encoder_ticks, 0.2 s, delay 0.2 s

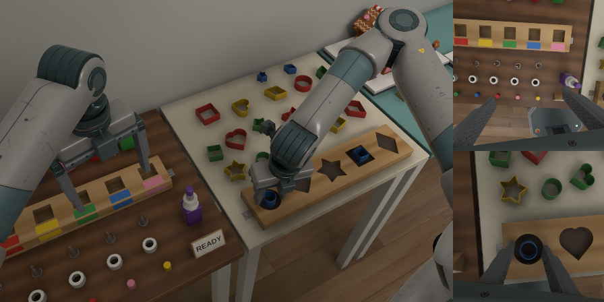R joints 105 30 -104 133 -94 83 -53, 468 -119 48, 18 -8 -98, -42 -91 0, 53. L joints 115 36 -92 95 111 -101 61, 594 196 253, 0 0 -100, 0 -100 0, 128. Torso joints 570. Base. Camera 147 314 865, 47 -42 -78, -65 -76 2
3246,2390,862,3562,974,2995,1450,53,3358,2460,1002,3129,3316,901,2737,128,570,0,0,2048

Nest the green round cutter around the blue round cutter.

3256,2466,881,3460,1053,2996,1275,53,3358,2459,1001,3128,3316,901,2736,128,570,0,0,2048
